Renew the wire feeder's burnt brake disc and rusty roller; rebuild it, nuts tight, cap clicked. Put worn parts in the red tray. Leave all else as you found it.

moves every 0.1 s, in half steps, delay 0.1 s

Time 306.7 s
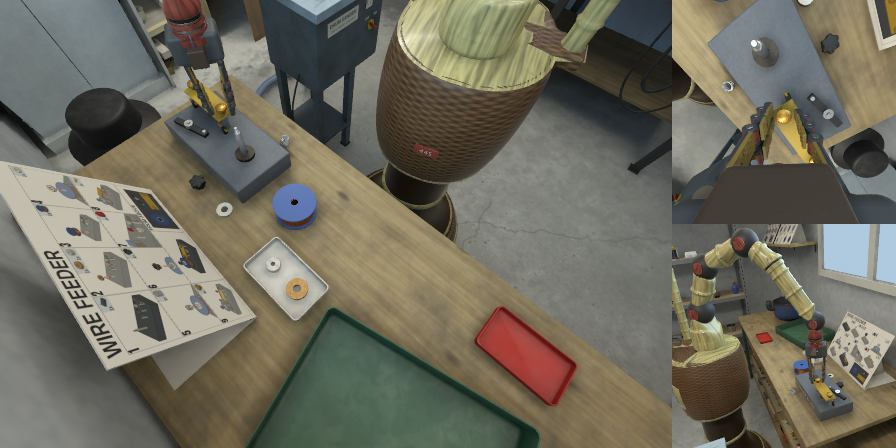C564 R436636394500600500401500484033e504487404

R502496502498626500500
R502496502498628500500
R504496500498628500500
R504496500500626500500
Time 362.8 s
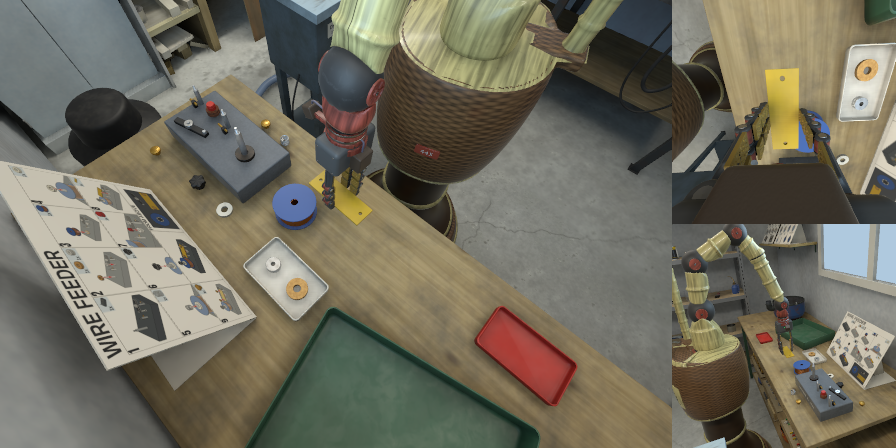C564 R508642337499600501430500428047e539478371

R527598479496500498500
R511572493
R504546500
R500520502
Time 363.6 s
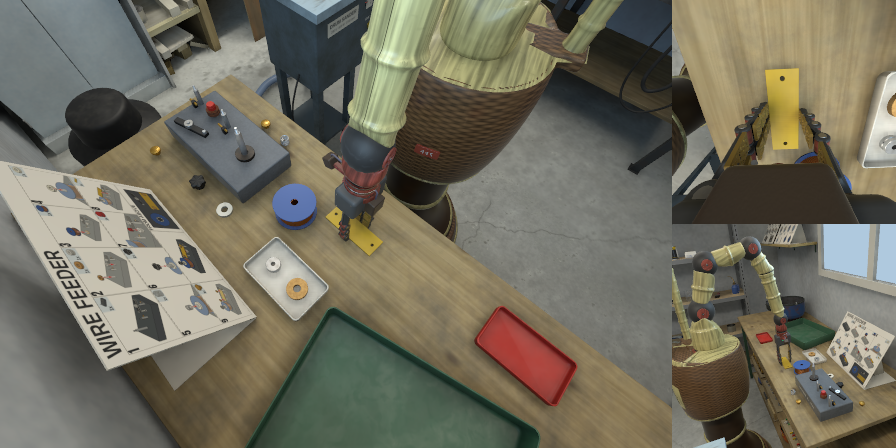C564 R515664331500600500430500428047e533495357

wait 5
R502498502500500500512
hold
hold
hold
hold
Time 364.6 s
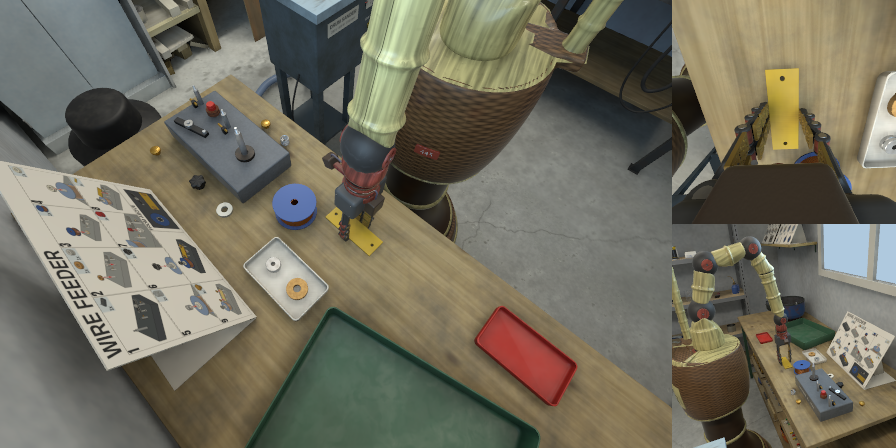C564 R515664331500600500430500428047e533495357

hold
hold
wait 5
R498498502
hold
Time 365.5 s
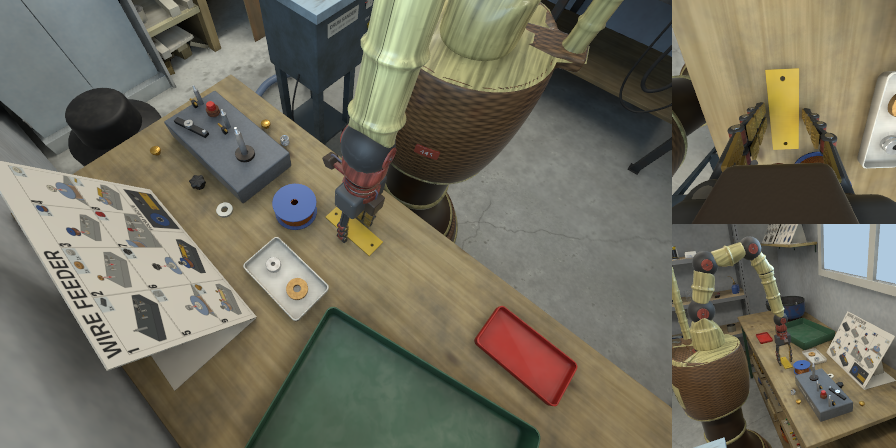C564 R515664331500600500430500428059e533495357

hold
hold
R500478504
R495458507500500500473
R473434521
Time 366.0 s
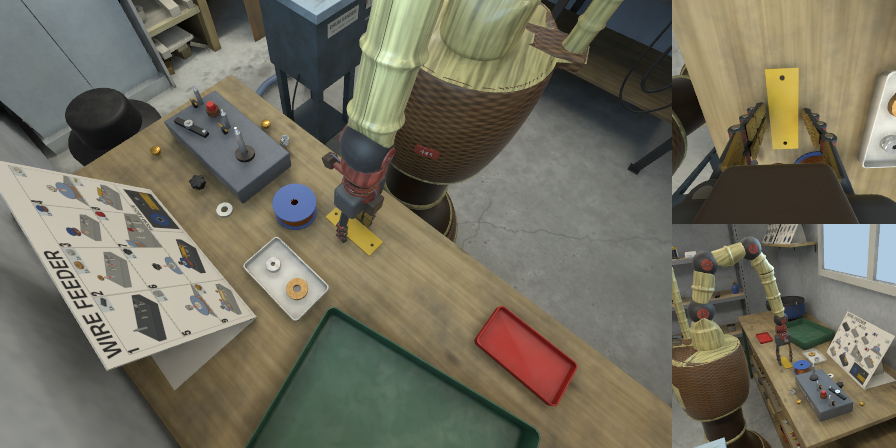C564 R514663331500600500430500428059e533494357

R453424541
R429420558
R415426571
R407430576
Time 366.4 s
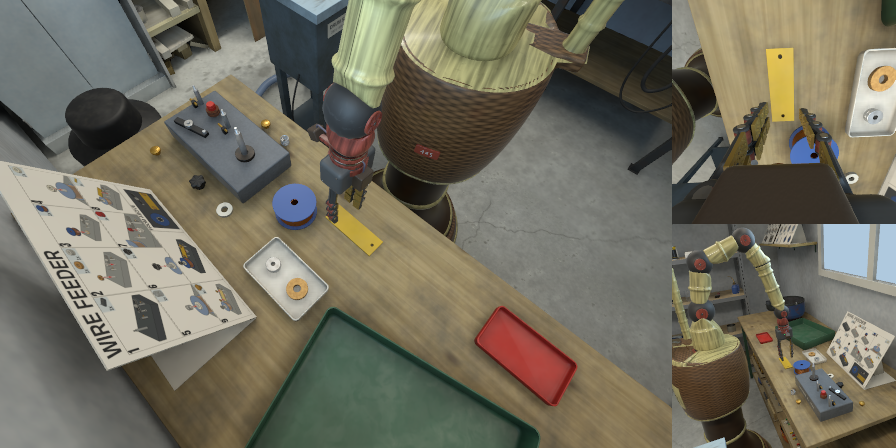C564 R506649338500600499430500428045e534484369

R407434576
R406436578
R406438580
R404440580
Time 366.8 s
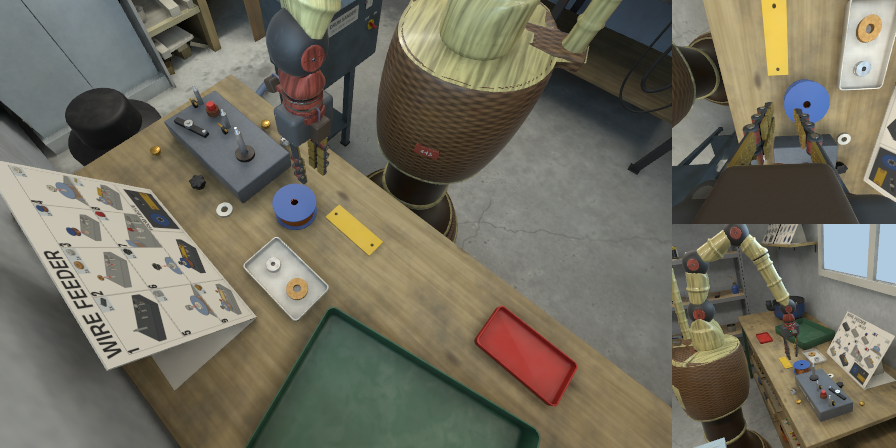C564 R488637353501600499430500428032e530476383

R404444582
R404448582
R402452581504500502500
R402458583
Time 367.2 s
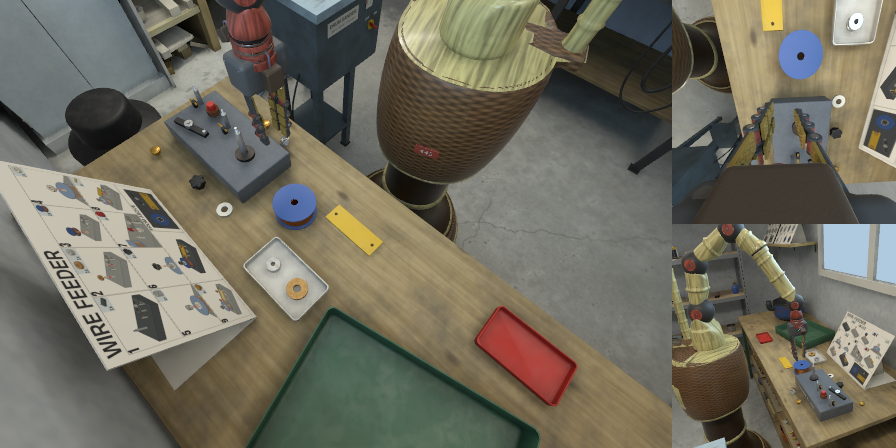C564 R468625369501600498430499428032e526473394

R400462583
R400474585
R397486587
R400510585
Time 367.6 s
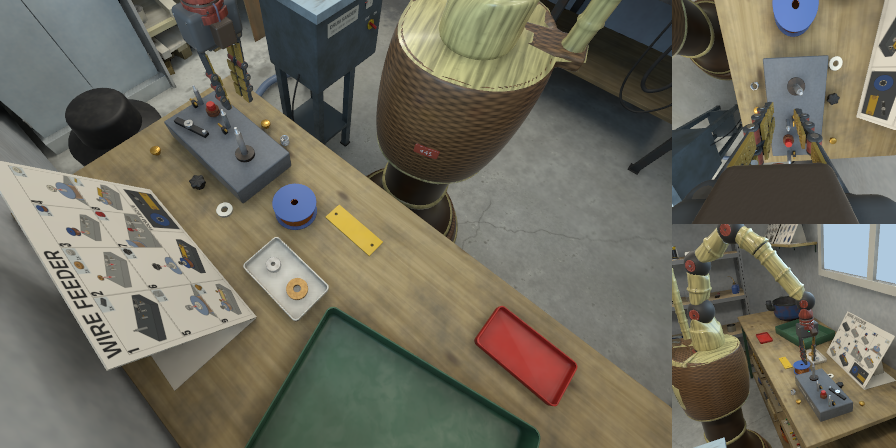C564 R448619385500600499430500428032e519474402

R404532580
R426562562
R449578544
R475574523
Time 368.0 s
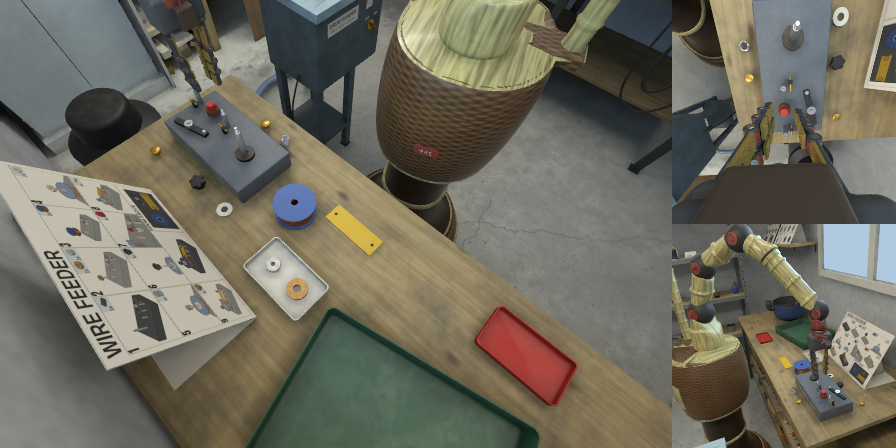C564 R429625400501600499430500428032e505483408

R491554511
R500528502
hold
hold
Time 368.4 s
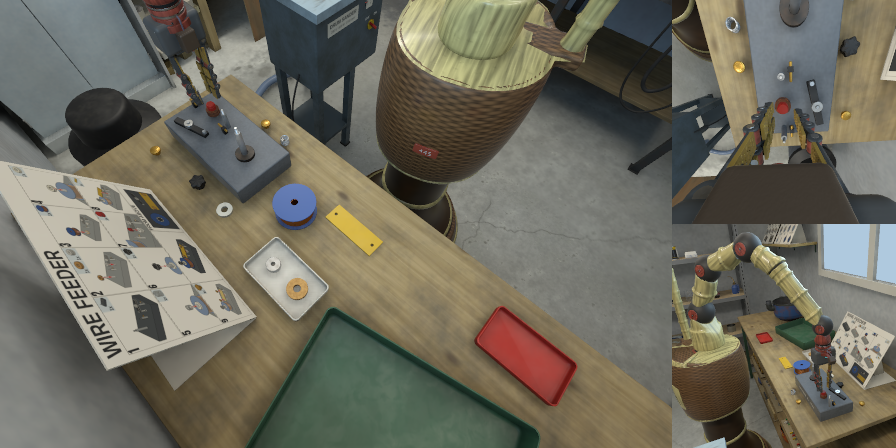C564 R426637404501600500430500428032e498491409

hold
hold
hold
R504498500
hold
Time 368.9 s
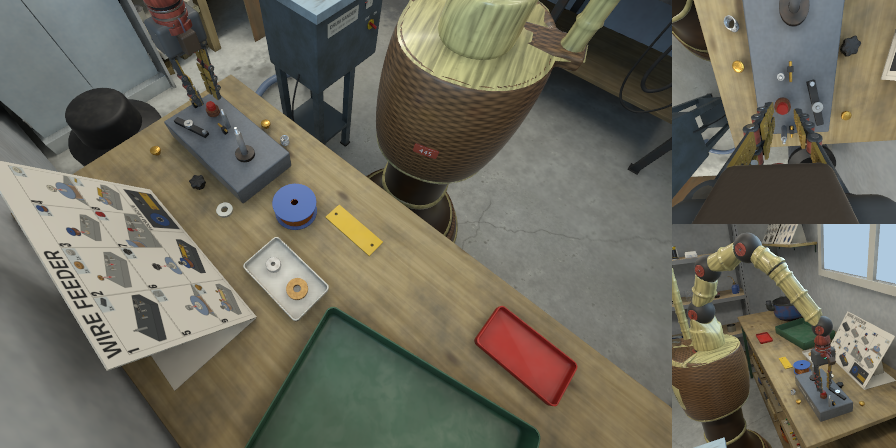C564 R425637404500600500430500428032e498491409

hold
hold
R504508500
R504520500
R504528500
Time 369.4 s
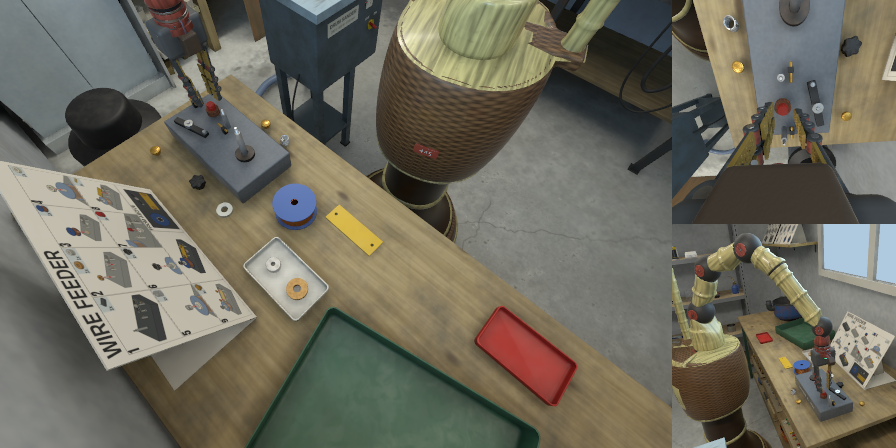C564 R426638403500600500430500428032e498492409

R500522502500500500478
R502512502
hold
R504496500
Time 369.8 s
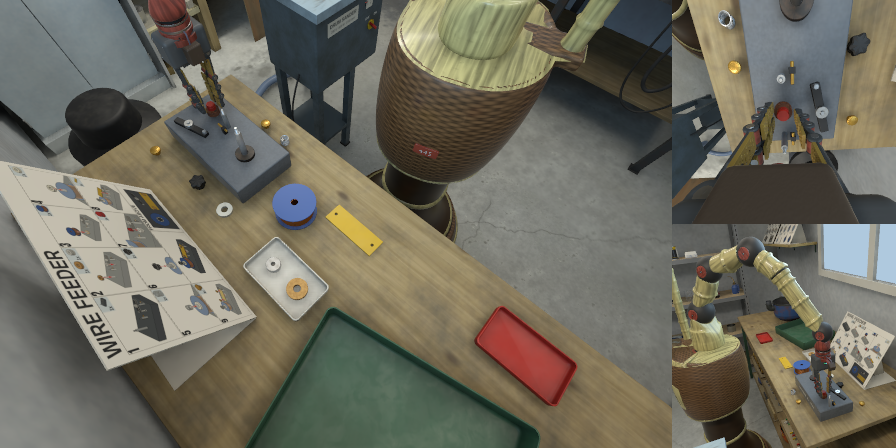C564 R426643404500600500430500428031e495495409

hold
hold
hold
hold
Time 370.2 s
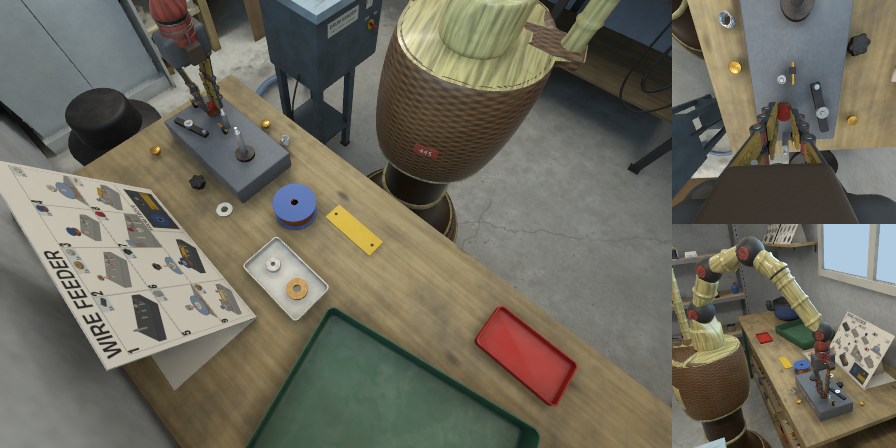C564 R426643404500600500430500428019e495495409

hold
hold
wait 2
R502484500
R500470498
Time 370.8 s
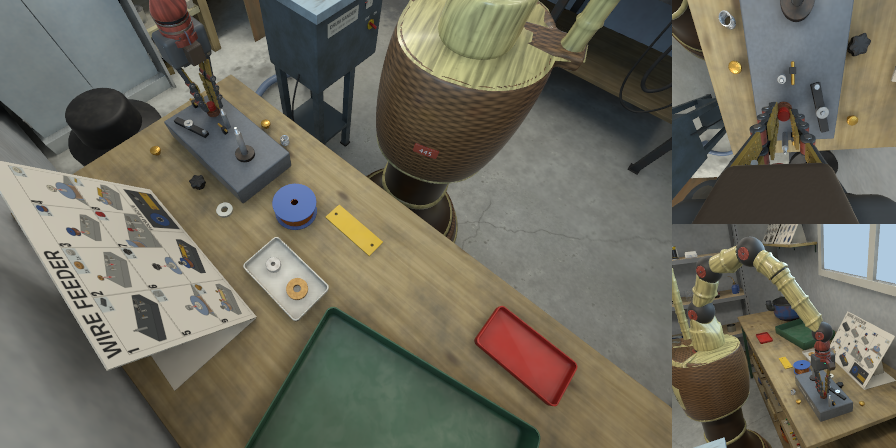C564 R426643404500600500430500428018e495495409

R491446489
R479438471
R456454443
R435486414
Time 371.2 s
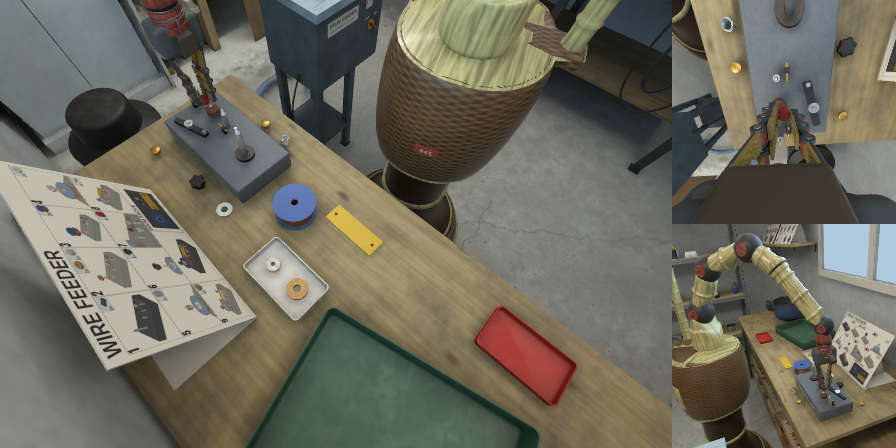C564 R424635401500600500430500428018e498491408

R421524398
R421550398
R433578414
R448596430
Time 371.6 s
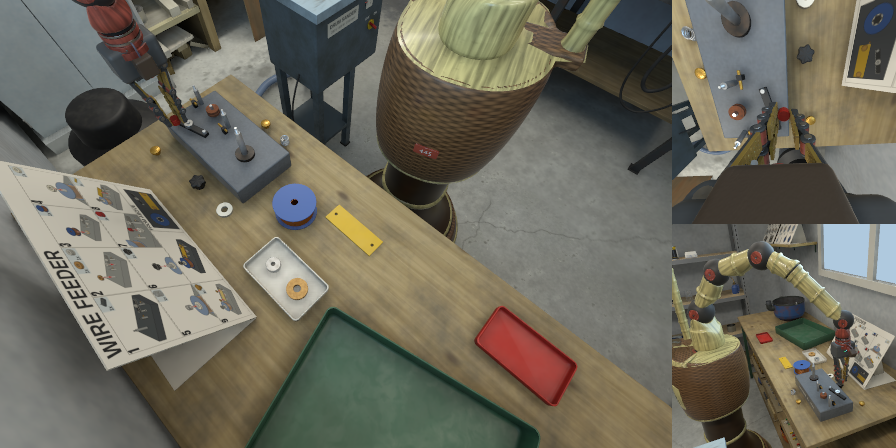C564 R409638382502600501430502428018e488502397

R467602456
R483594476
R495568493
R502544500
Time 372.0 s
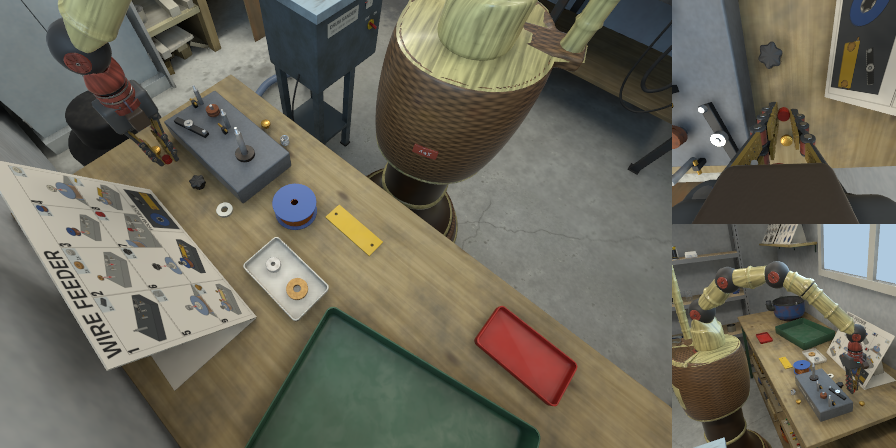C564 R400658372502600501430502428018e479521391

R502516502
hold
hold
R504502502500500500513
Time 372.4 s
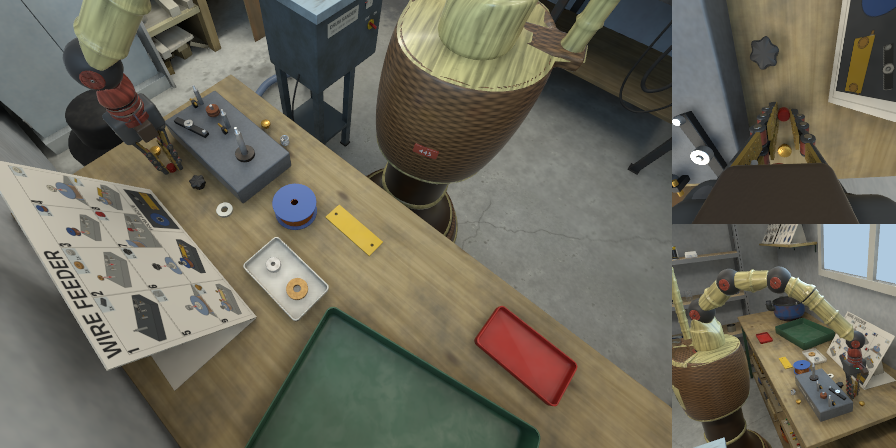C564 R400663371500600500430500428018e478525390

hold
hold
hold
hold
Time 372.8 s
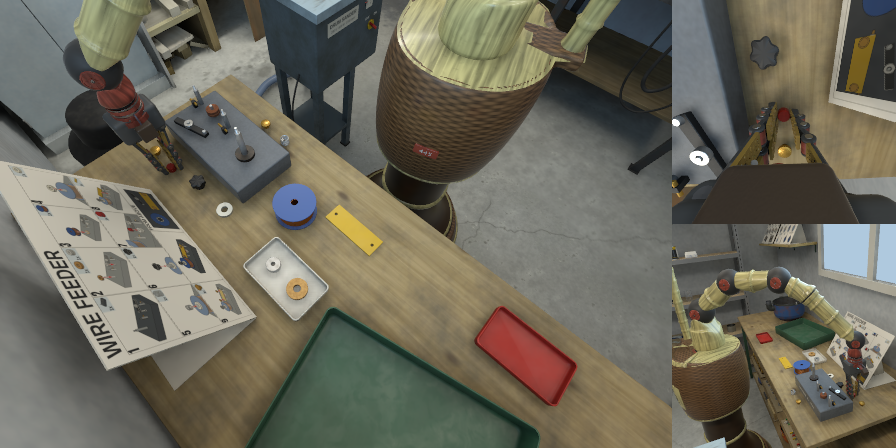C564 R400664371500600500430500428023e478526390

hold
hold
hold
R502496500
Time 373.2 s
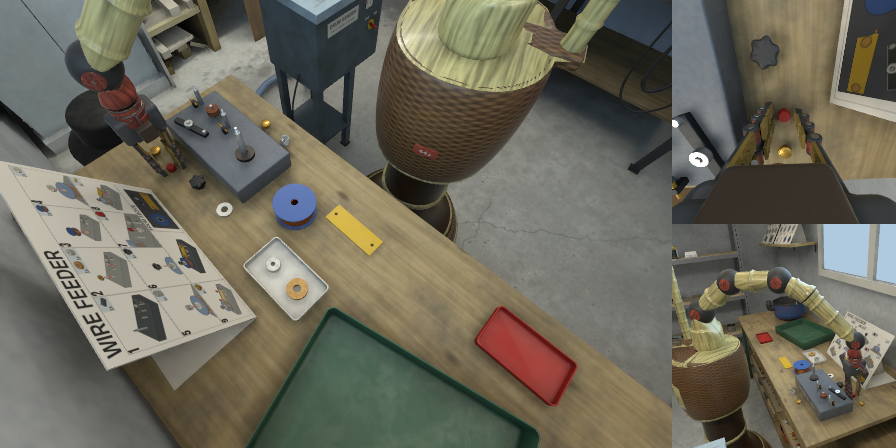C564 R400664371500600500430500428032e478526390

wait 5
R504494502
hold
R502494500
hold
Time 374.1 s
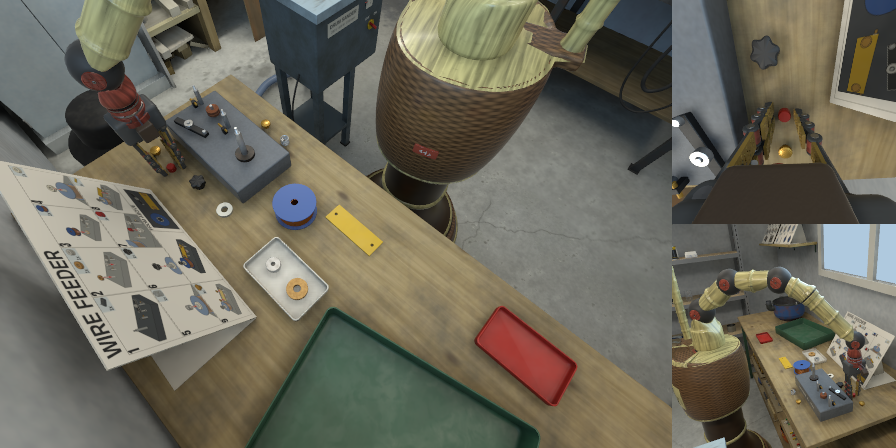C564 R400664371500600500430500428032e478525391

hold
hold
R504474502
R504450502500504500511
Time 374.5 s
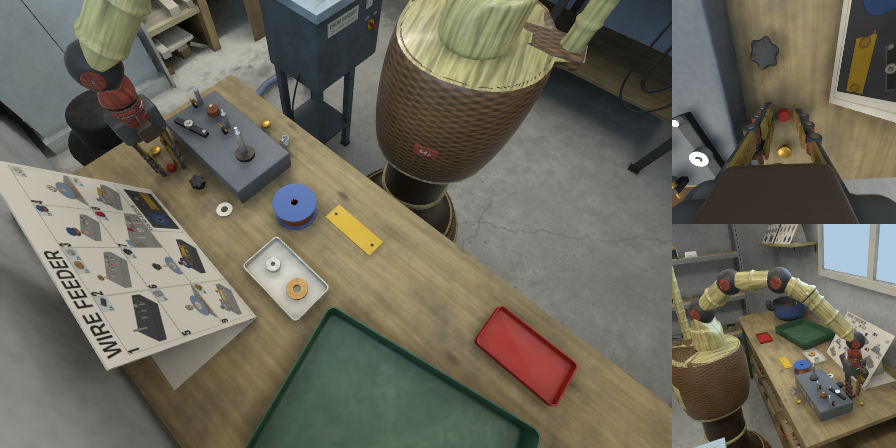C564 R400664371500600500430500428032e478526390

R507412509500526502500
R518392520500554500500
R535384542500578500500
R555396567498594498500
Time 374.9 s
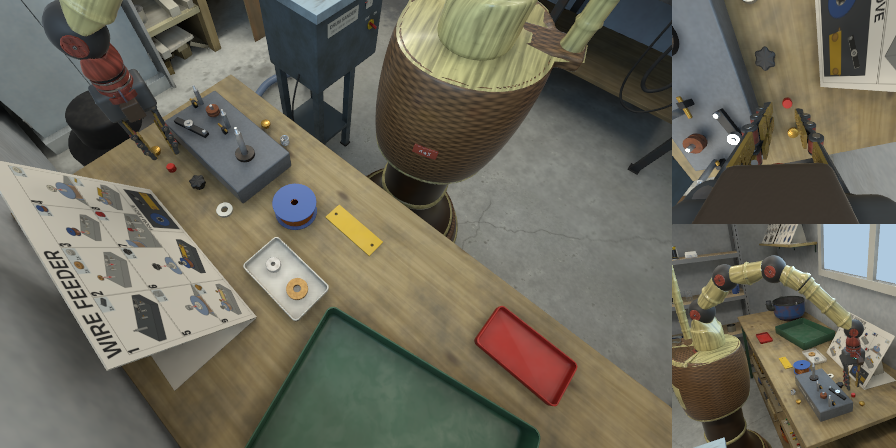C564 R402647374499600500415499447038e482514392

R572422589498604498500
R579446602500608498500
R583480604500606498500
R576502595500602498500
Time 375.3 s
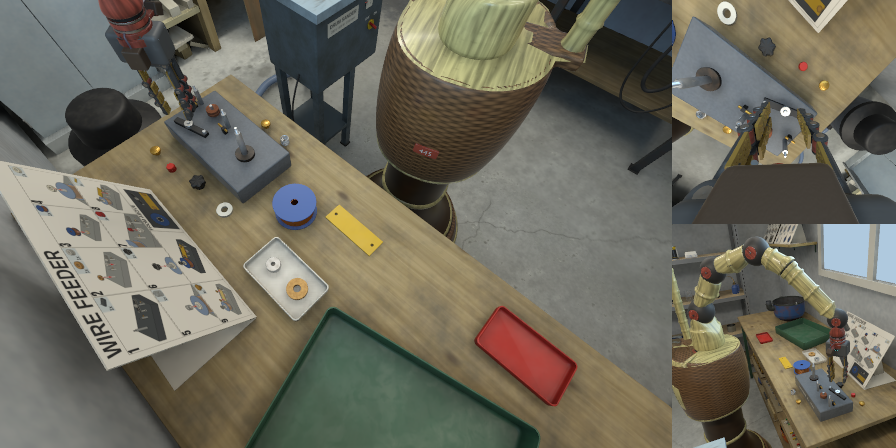C564 R416633391499600500401499516043e494495402

R558524571500590498500
R533530542500572498500
R514522516500542498500
hold
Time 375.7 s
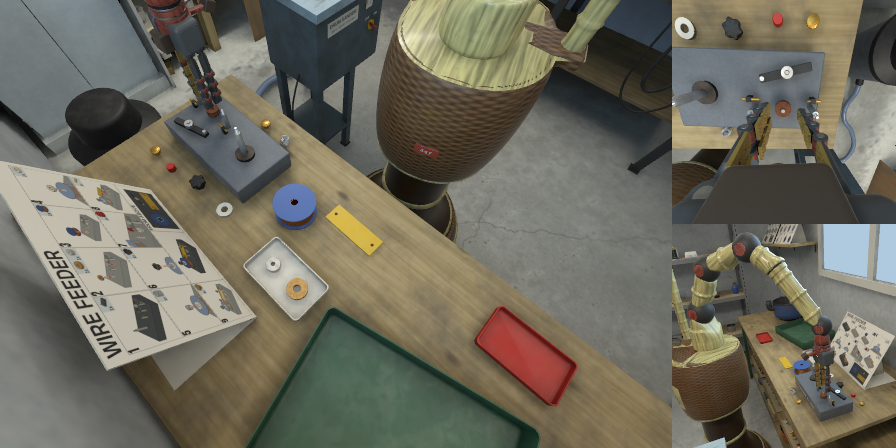C564 R426637404499600499426500567043e498491409

R504496500
R504494502500500500500
hold
R502506502
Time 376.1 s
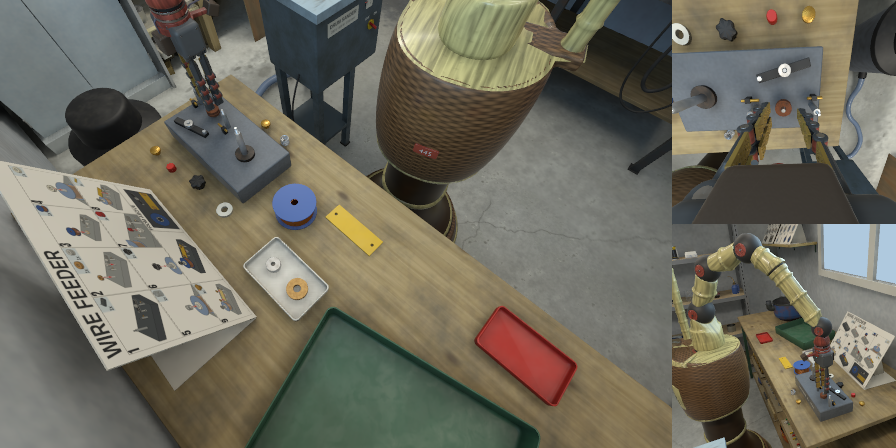C564 R426638404500600500428500570043e498492409

R504522500
R504536500
R502538500
R502530500500500500482
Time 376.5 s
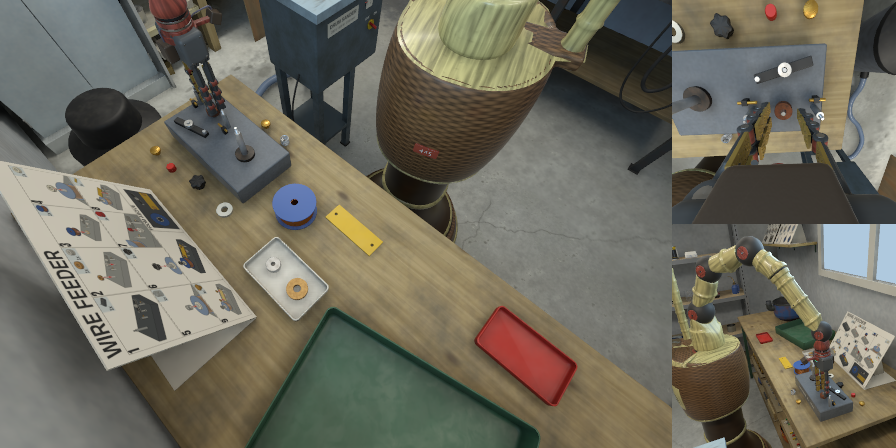C564 R426643404500600500428500570043e496494409

hold
R504500500
hold
hold
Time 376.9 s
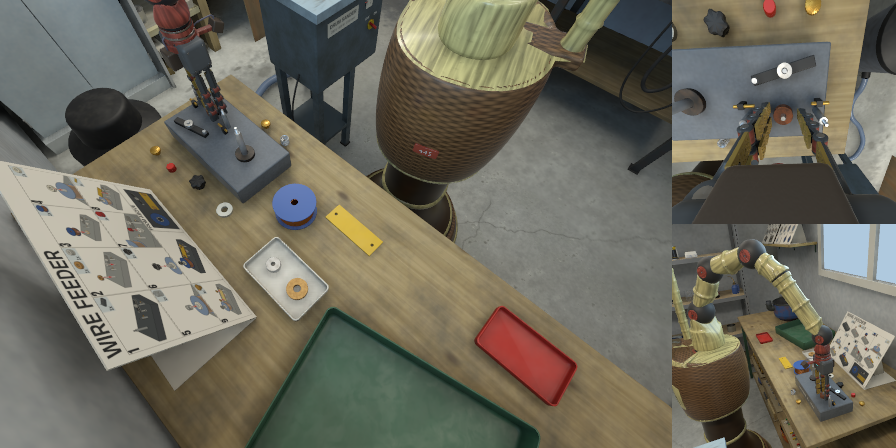C564 R426647404500600500428500570042e494497409

hold
hold
hold
hold
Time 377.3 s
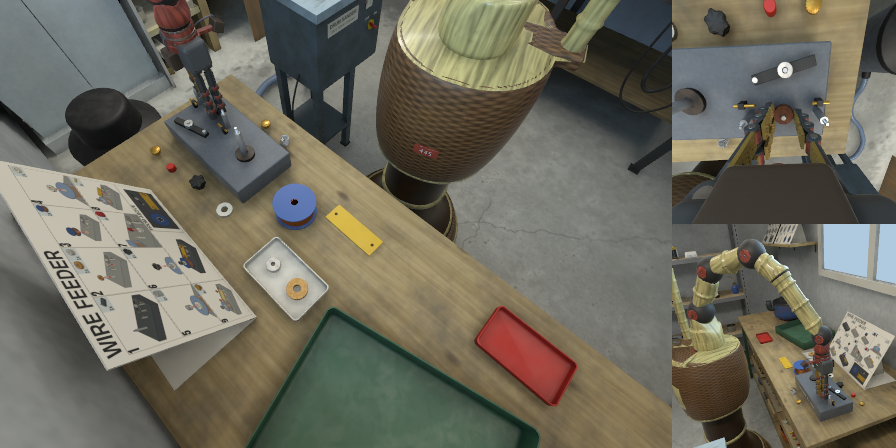C564 R426647404500600500428501570030e494497409

R502498502500500500494
hold
hold
hold
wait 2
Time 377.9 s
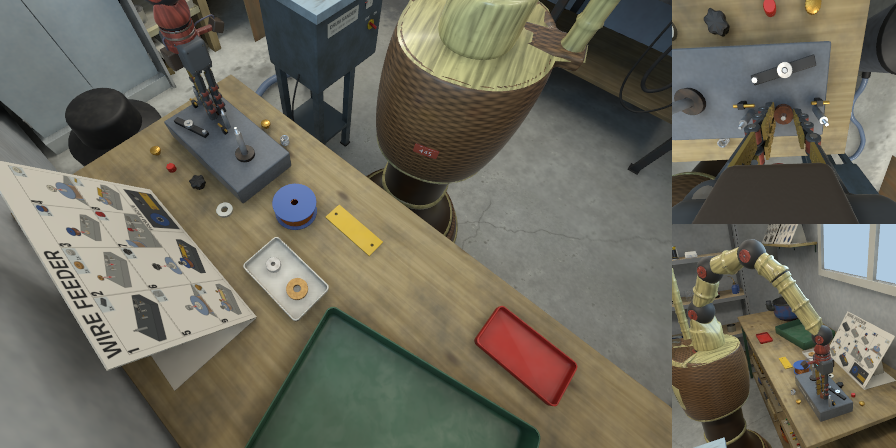C564 R426647404500600500428501570029e494497409

hold
R502478500
R504456498
R507424493
R516404484
R535400456500500500500
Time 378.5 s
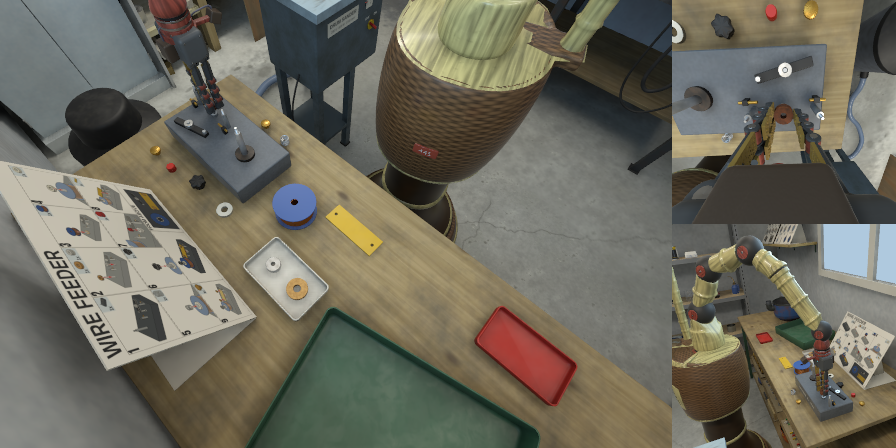C564 R426640404500600500428500569029e497492409

R557412428
R573434406
R580452397
R587470393
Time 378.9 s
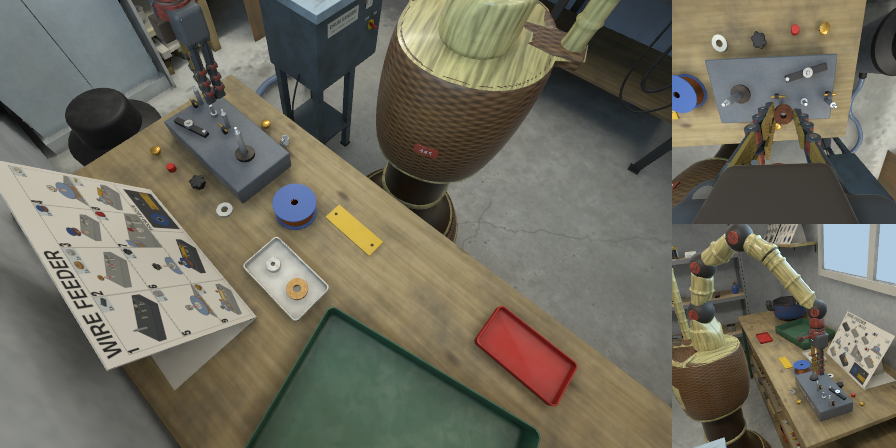C564 R436623391499600500428499570029e510480403

R591480394
R593486396
R595490396
R596496396
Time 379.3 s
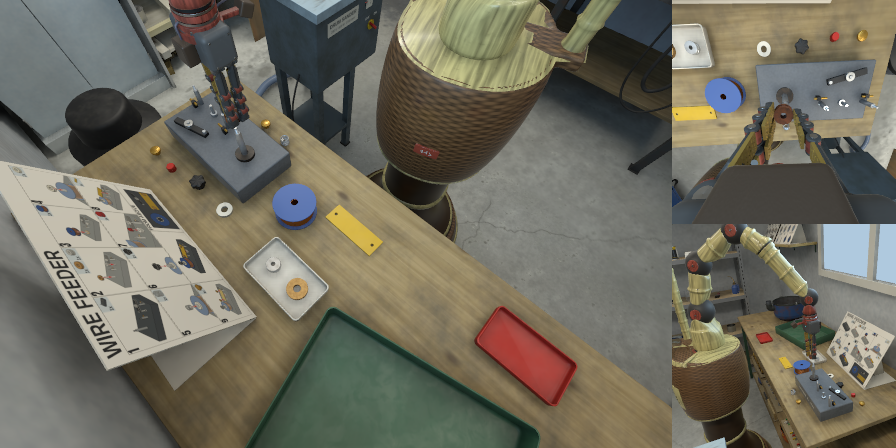C564 R453618370499600501428499570029e522473394

R598500399498498498500
R598504399
R600506401
R604508403
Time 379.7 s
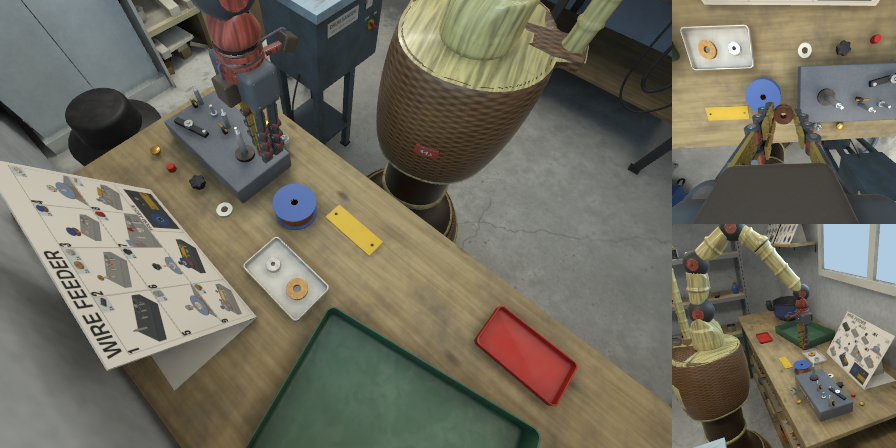C564 R472619349499600501428499569029e531471386

R606508405
R606512405
R607514408
R609516410
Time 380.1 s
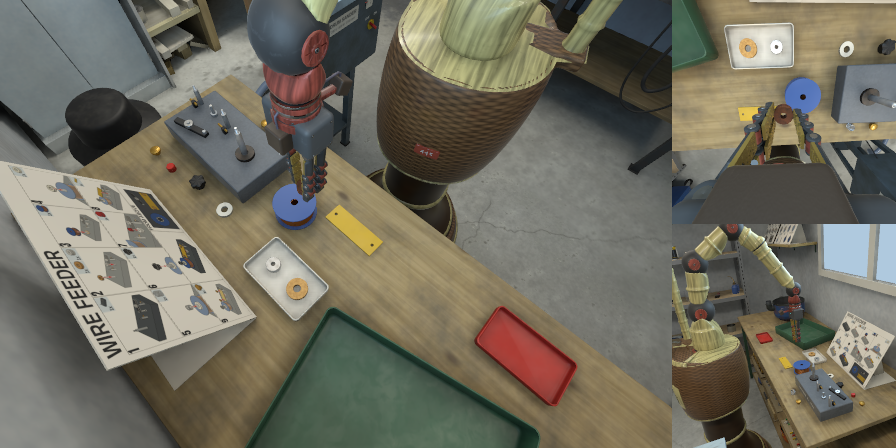C564 R492621330499600501428498569029e540471377

R611516412496498498500
R611516414
R610516416
R612518416
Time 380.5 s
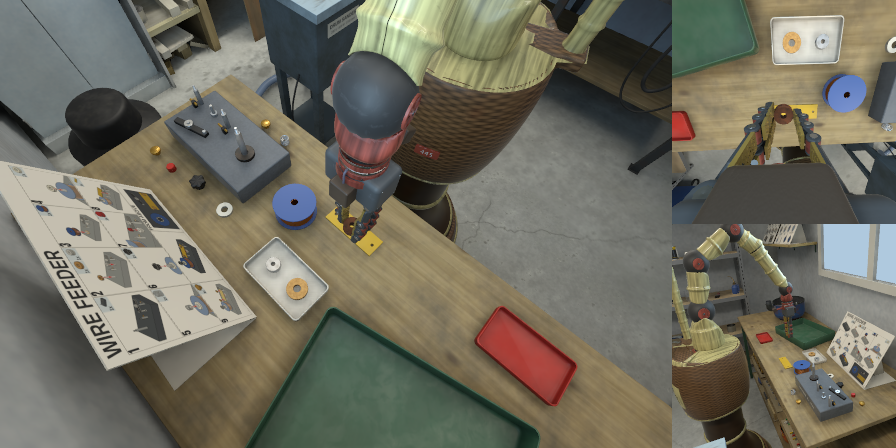C564 R514625312499600501427499568029e548473367

R612520418
R614522421
R614522422
R615522427
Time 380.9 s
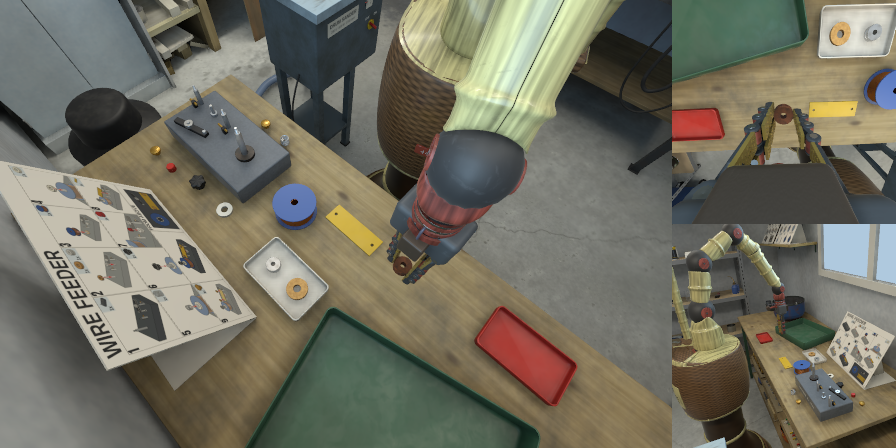C564 R533629297499600501427499568029e557477357

R617522429
R619524431
R619526431
R618528433
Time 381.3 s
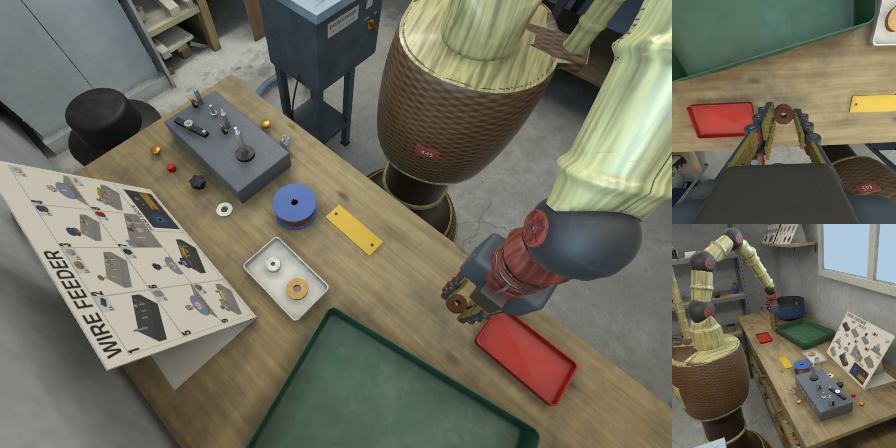C564 R559634281499600501427498568029e568483346

R618530435498498498500
R620532437
R620534441
R613538447
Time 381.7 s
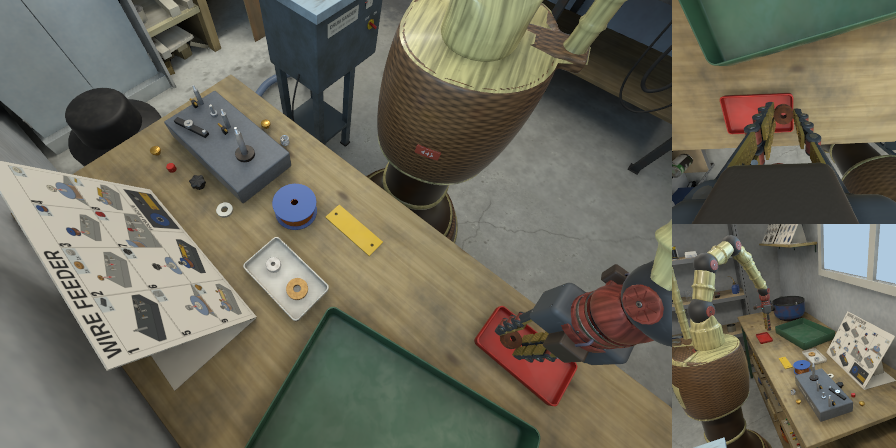C564 R580640269499600501426498568029e580492336

R600542453496500498500
R572542468
R542538485
R517522494
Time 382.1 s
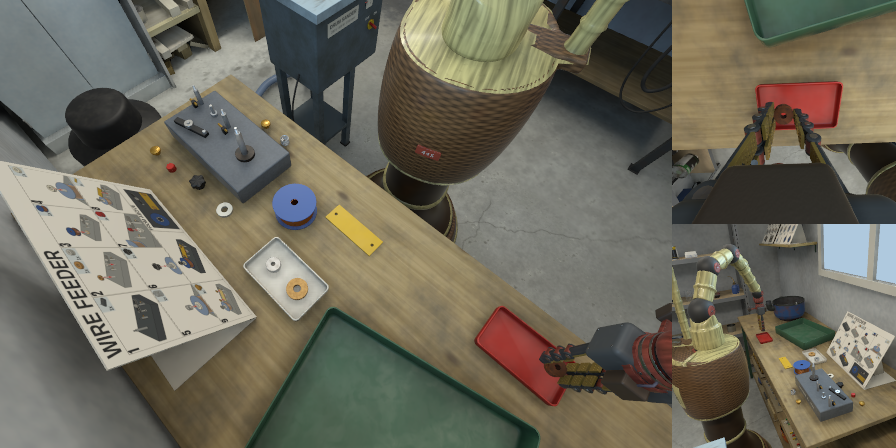C564 R602650257499600501426499568029e591503328

hold
hold
hold
hold
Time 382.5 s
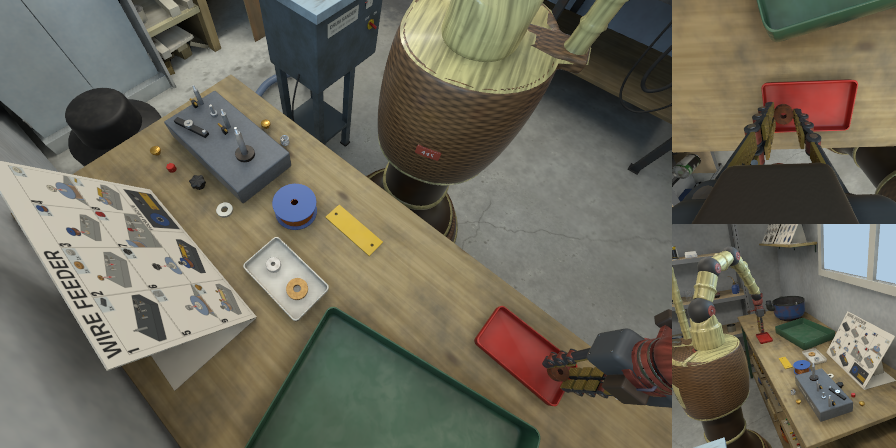C564 R605653256500600500426500568029e592505327

hold
hold
R496496504
hold
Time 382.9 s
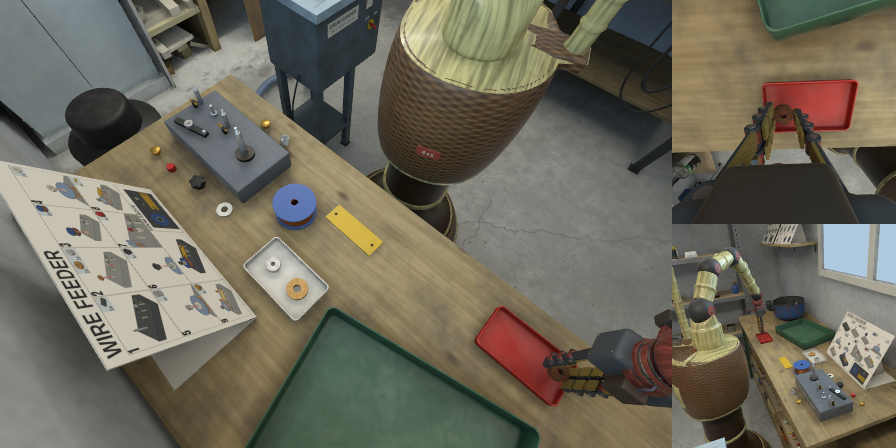C564 R605653256500600500426500568029e592506327

hold
hold
R493504507
R487516511
R487528511
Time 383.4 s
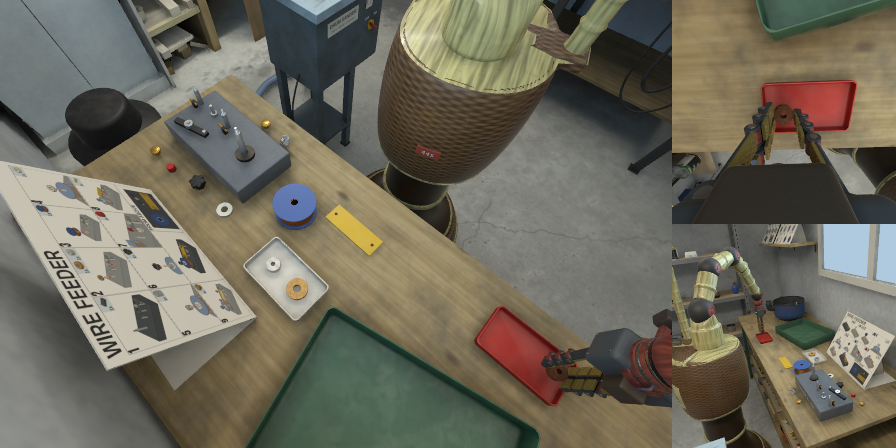C564 R604653257500600500426500568029e592506327

R493534505
R500534504
R502530504
R500514502
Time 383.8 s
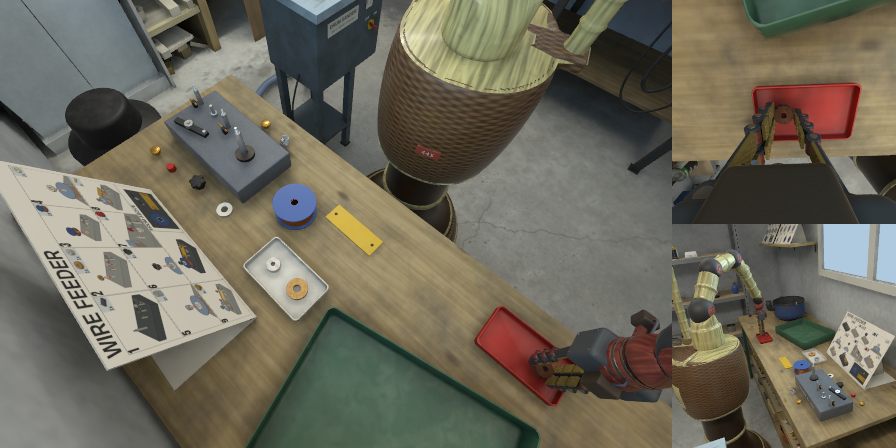C564 R602661258500600500426500568029e591510324

hold
hold
R500496502
hold
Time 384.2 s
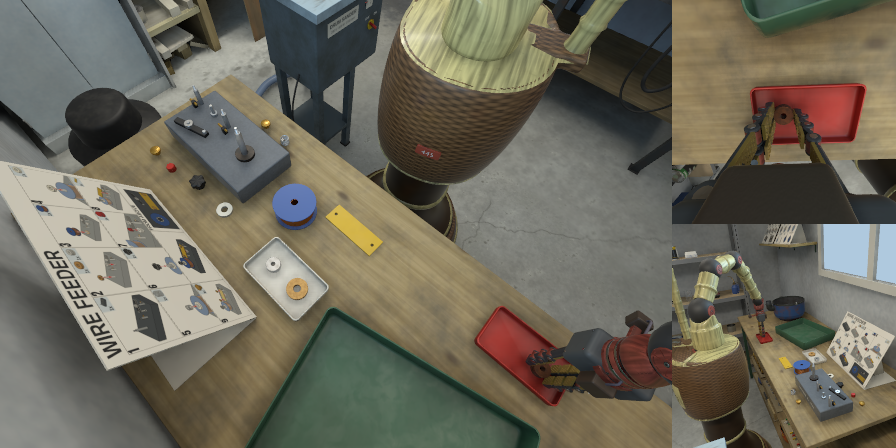C564 R603662258500600500426500568029e592511324

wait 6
R500496504500500500512
hold
hold
hold
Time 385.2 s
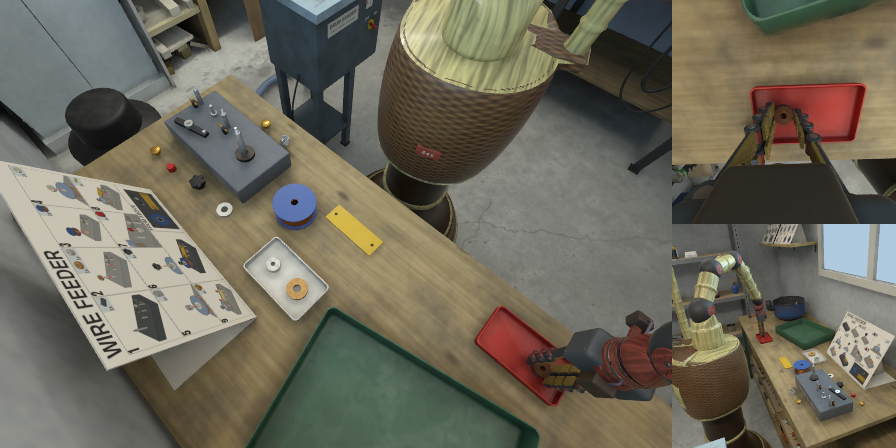C564 R603662258500600500426500568029e592511324

hold
hold
hold
hold
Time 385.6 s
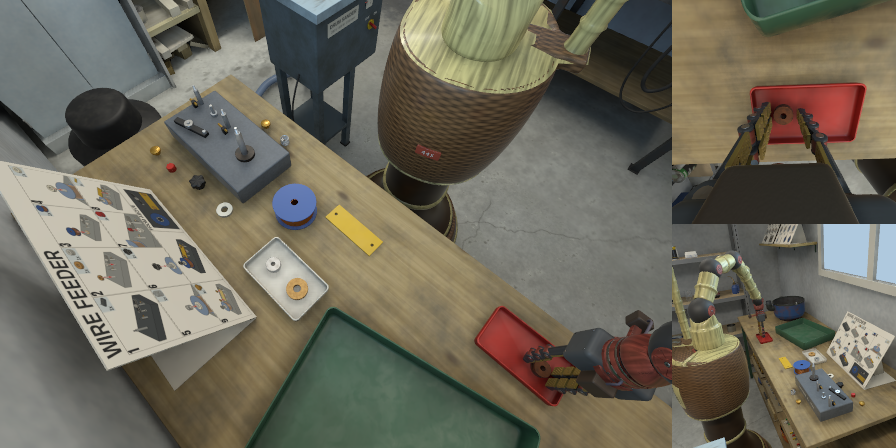C564 R603662258500600500426500568041e592511324

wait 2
R498478502
R496460504500502500515
R476440513
R452436531
R420436545
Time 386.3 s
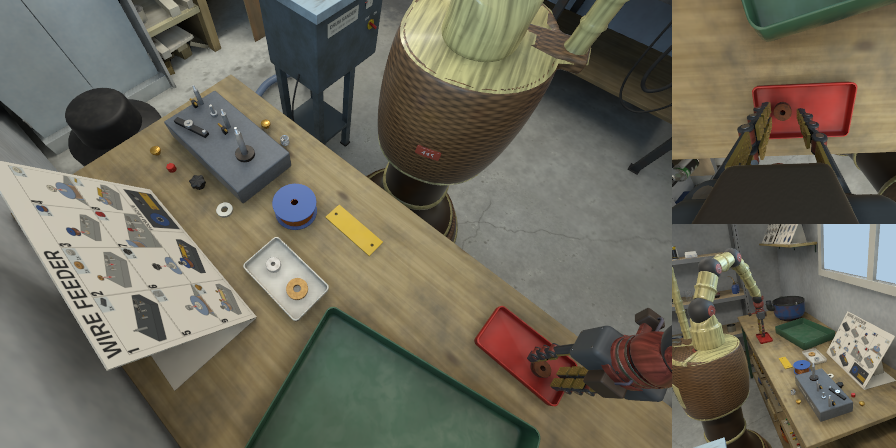C564 R601656259500600500427500568041e590506326

R397442559
R381450569
R379454573
R381456575
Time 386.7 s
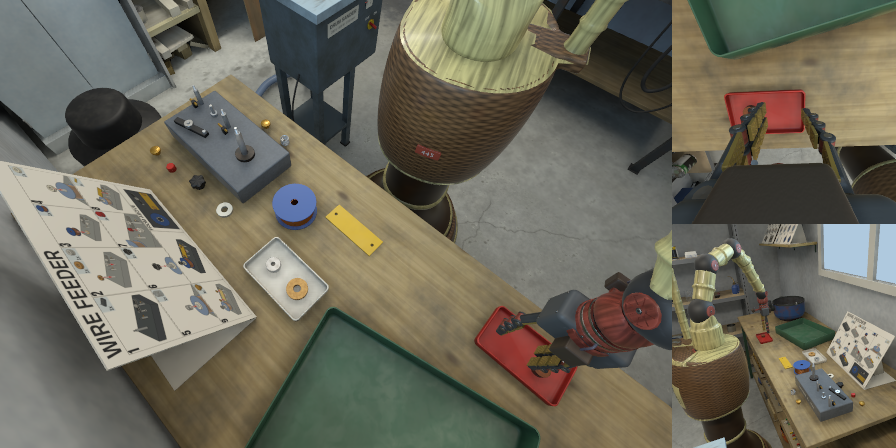C564 R582645269500600499427501568056e580493336

R381458575
R380460577
R380462579
R382464581
